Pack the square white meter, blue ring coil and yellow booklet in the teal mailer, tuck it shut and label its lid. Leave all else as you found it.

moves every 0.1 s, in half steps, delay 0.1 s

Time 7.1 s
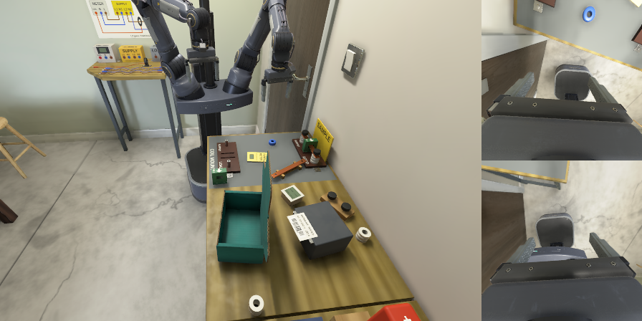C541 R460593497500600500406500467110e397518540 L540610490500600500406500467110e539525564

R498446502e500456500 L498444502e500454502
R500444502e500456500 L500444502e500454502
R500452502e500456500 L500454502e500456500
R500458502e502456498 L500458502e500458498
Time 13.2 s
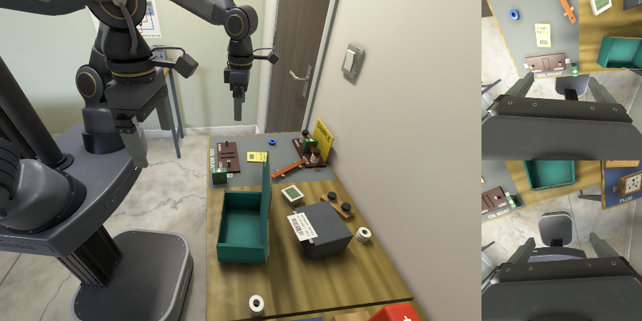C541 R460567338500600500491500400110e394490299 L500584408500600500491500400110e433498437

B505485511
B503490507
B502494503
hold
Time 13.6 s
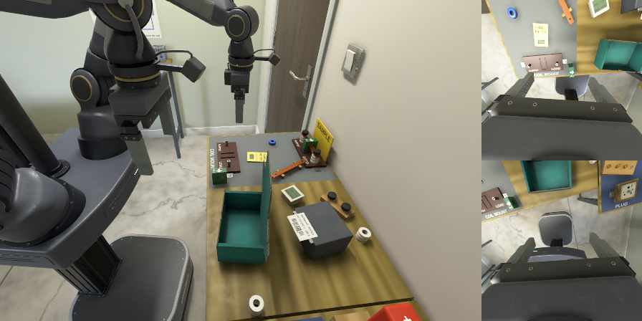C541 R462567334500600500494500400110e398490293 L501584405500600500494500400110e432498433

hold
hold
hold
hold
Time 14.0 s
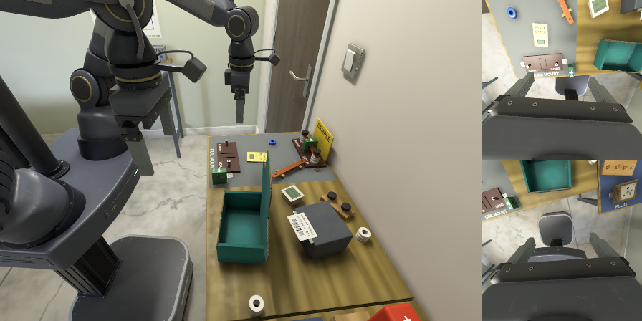C541 R463567334500600500494500400110e399490292 L501584405500600500494500400110e432498432

L506508510500498500460
L515518523500498498460
L528534541500496498460
L540546556500494496500
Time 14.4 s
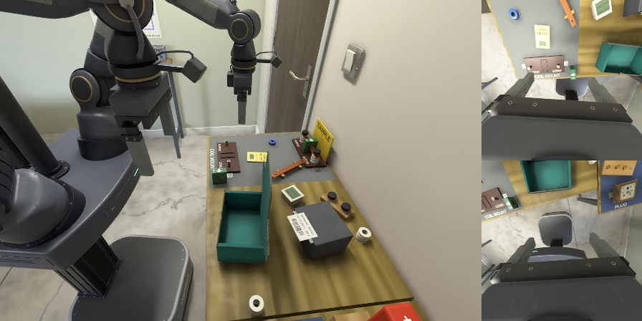C541 R463567334500600500494500400110e399490292 L503586408500600500495500400103e433498432

L547558568500492496460
L551562572500492496473
L553560572500494496500
L553560572500494494500
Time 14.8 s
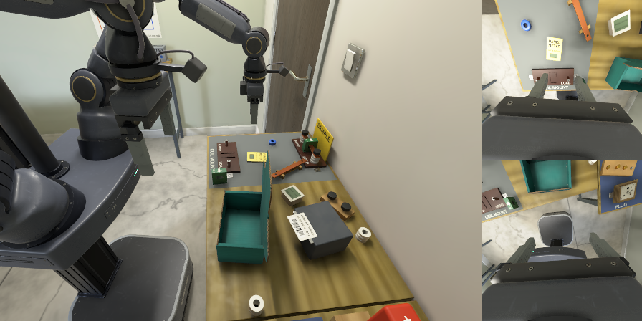C541 R463567334500600500494500400110e399490292 L513598422502600500501500400054e441504435

L551560572500492494500
L551562572500492494500
L553562572500492494500
L553562572500492496500
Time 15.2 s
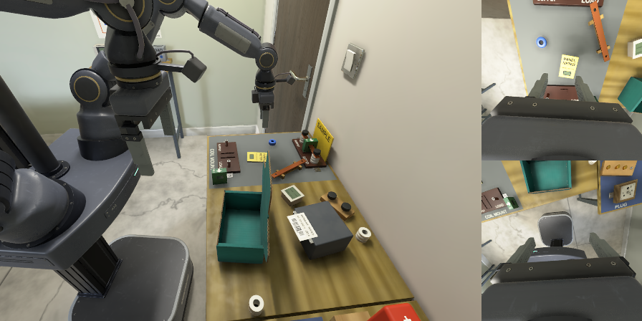C541 R463567334500600500494500400110e399490292 L524611437505600500506500400054e451514439

L549558568500492496500
L545554562500494496500
L532538543502496496500
L519522529
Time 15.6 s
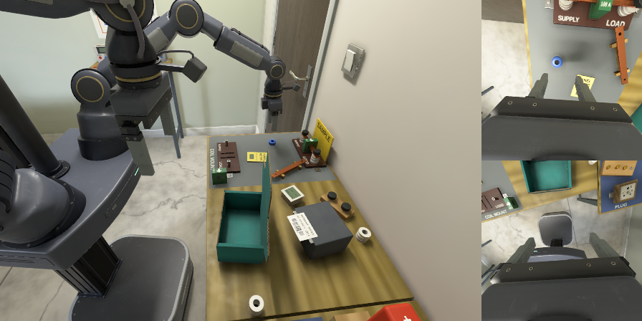C541 R463567334500600500494500400110e398490292 L535624451507600500511499401054e460528444

L509508514
L504504506500498498500
hold
hold
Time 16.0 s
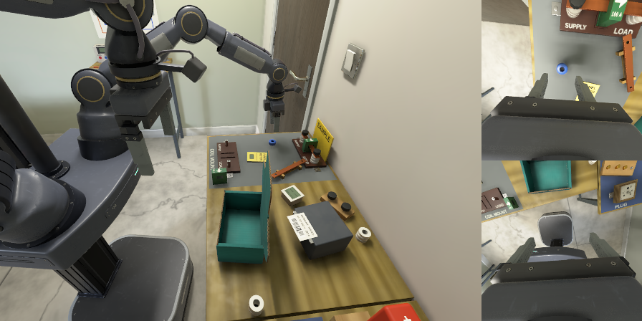C541 R463567334500600500494500400110e398490292 L537626454508600501512500401054e462533445

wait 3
L496496498
L496494498
hold
hold
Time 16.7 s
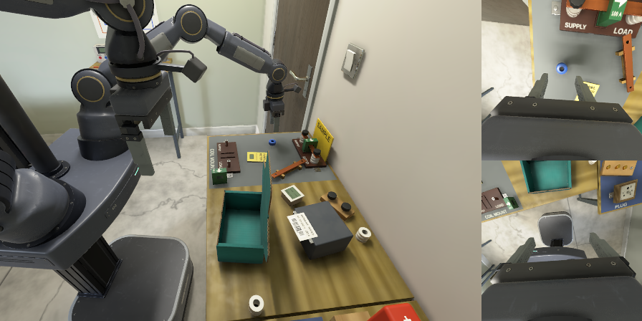C541 R463567334500600500494500400110e399490292 L537626454509600501512500401054e462532445

hold
L498514498
L498532498
L498558498
L498574498
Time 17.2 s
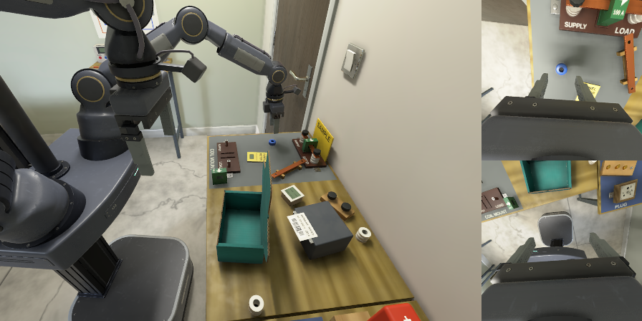C541 R463567334500600500494500400110e399490292 L537629453509600501512500401054e463534445

L498574498
L498560500
L498538500
L498520500
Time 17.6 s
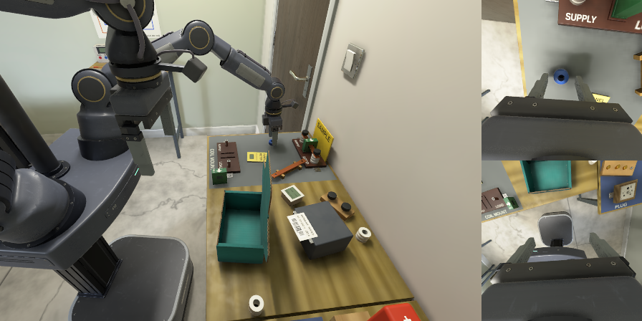C541 R463567334500600500494500400110e399490292 L537643453508600501512500401054e466542445

hold
hold
L498498498
hold
L498498498500500500497
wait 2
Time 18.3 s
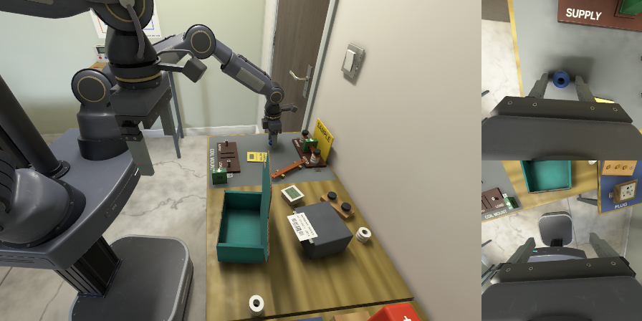C541 R463567334500600500494500400110e398490292 L537646453508600501512500401054e467544445

hold
L498498500500500500497
hold
L498498500500500500497
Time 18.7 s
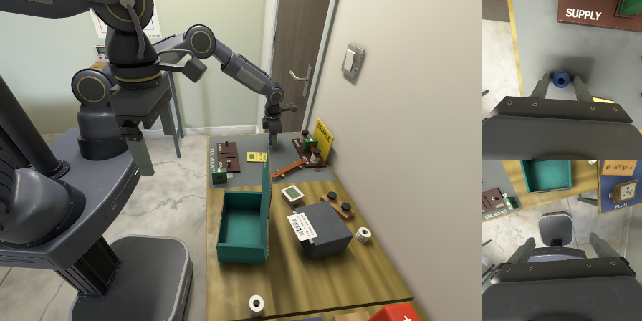C541 R463567334500600500494500400110e399490292 L537646453508600501512500401049e467544445

hold
L498498500500500500497
hold
L498498500500500498497
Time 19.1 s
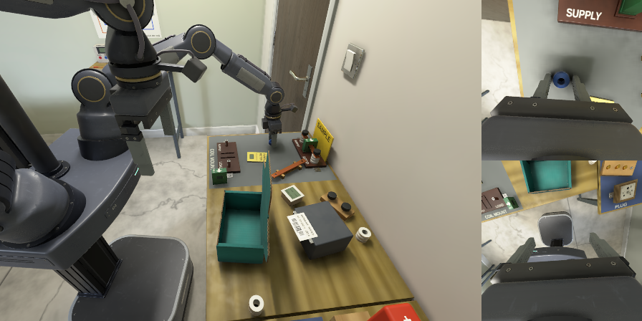C541 R463567334500600500494500400110e399490292 L537646453508600501512500401043e467544445

hold
L498496498500500500497
L498498498
L498498498500500500497
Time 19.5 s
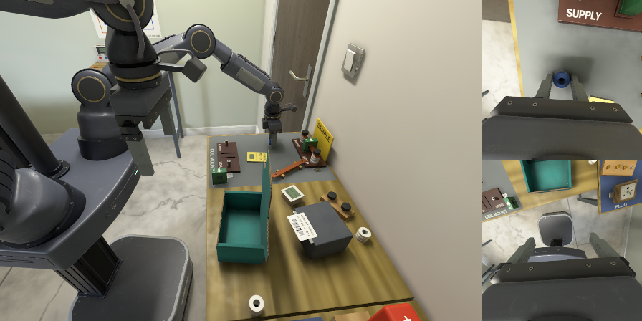C541 R463567334500600500494500400110e399490292 L537646453509600501512500401037e467544445

hold
L498498500500500500497
hold
R498500498500500500497 L498496500
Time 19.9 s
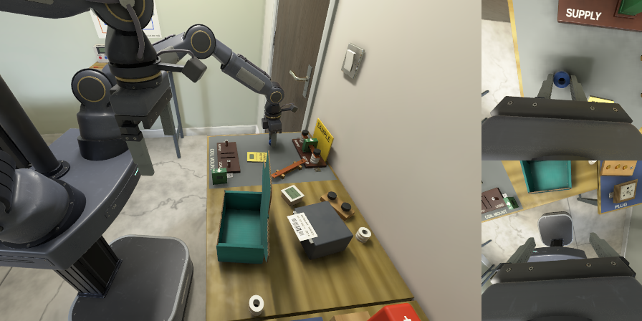C541 R463567334500600500494500400110e399490292 L537646453508600501512500401033e467544445

R500502496502496498500 L498482500
R504504494504490496500 L498464498
R510508490506482492497 L494440490
R517512487509474488500 L489426477500502500500
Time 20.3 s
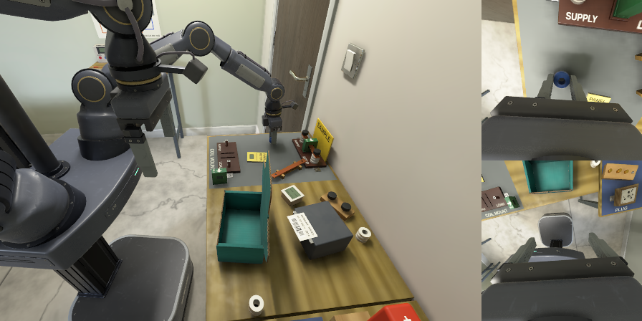C541 R464567333502600502499502400104e398490292 L537642453509600501512500401032e466542445

R521516483511470486497 L480434453
R521516483513468487500 L469454427500504500500
R521518481513466487497 L460470406500504500500
R521516481513466487500 L457480396500506500500
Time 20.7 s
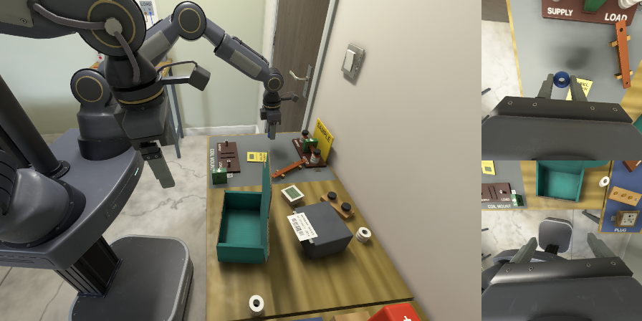C541 R468571330509599511521509403098e396490290 L532630442509600501510500400032e462530441

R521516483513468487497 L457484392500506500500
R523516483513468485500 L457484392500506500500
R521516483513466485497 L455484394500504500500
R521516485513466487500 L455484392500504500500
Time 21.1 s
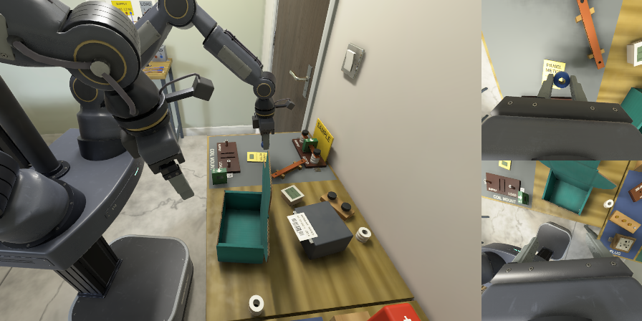C541 R473575327515596523544514411092e395491288 L524627420509600501506500400032e458520431

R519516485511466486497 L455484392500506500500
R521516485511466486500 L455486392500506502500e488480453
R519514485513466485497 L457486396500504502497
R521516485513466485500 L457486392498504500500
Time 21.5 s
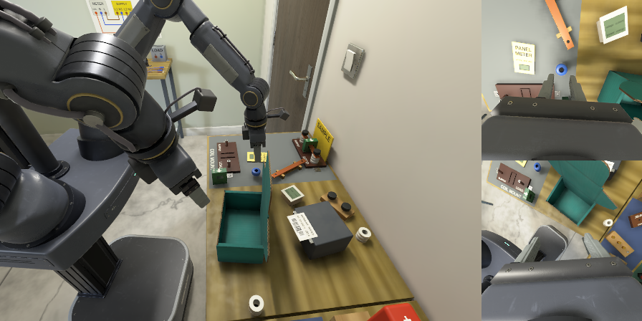C541 R478578323517592534566516426086e397491287 L515624398509600501502500400031e455514421

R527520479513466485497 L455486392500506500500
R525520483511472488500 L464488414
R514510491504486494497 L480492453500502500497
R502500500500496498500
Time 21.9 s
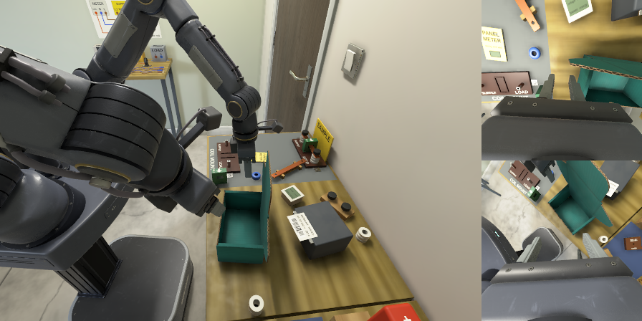C541 R483582319517587546581514443080e404493285 L507622378509600501499501400026e452511410

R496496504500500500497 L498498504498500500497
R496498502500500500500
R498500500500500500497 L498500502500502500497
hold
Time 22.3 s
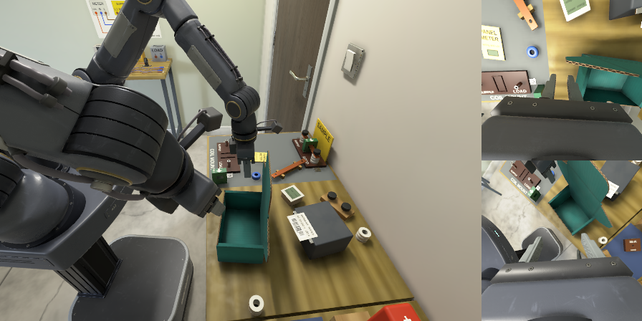C541 R483582319516588546581514443074e404494285 L507621378509600500499500400020e452511409

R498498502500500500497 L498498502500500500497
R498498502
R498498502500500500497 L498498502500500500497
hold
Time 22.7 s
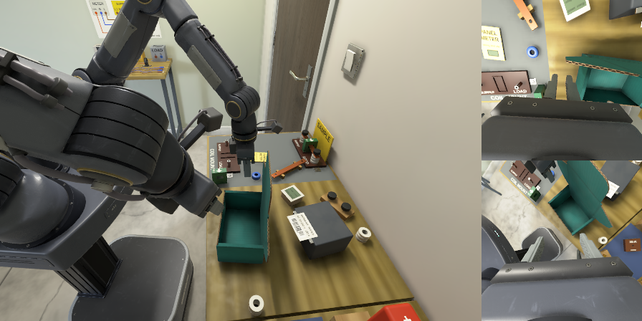C541 R483582319516587546581514443068e404494285 L507621378509600500499500400014e452511409

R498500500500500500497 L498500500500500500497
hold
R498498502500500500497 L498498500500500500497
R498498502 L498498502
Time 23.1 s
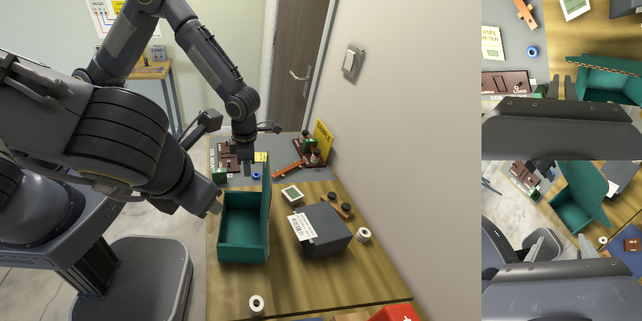C541 R483582319516587546581515443062e405494285 L507622378509600500499500400005e452511409

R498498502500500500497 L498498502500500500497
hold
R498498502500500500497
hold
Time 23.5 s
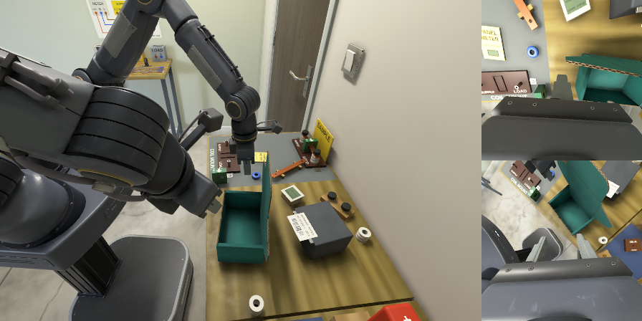C541 R483582319516587546581515443056e405494285 L507621378508600500499500400000e452511409

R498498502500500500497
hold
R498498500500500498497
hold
